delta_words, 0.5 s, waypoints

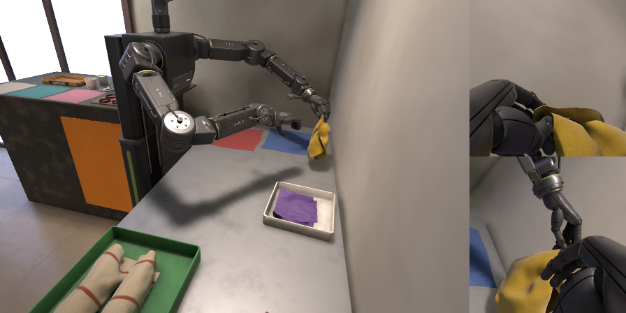R 224 399 962, 42 87 27, 72 -50 47, 39, tips 13 14 104, 18 65 105, 3 66 105, -11 66 102, -23 68 92. L 372 380 1033, 23 88 -41, -43 47 77, 0, tips 18 -56 95, 18 -65 106, 4 -36 103, -11 -38 102, -23 -40 91. Base. Camera 1383, 1 48 88, 100 -3 0

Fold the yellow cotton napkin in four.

R left 7 near 2 tipaway 1 tipright 1 close 1t500500500i500500500m500500500l500500500 L left 3 up 6 near 1 tipaway 0t498496497i500506499m500502499r500499500l500500500 B500500500
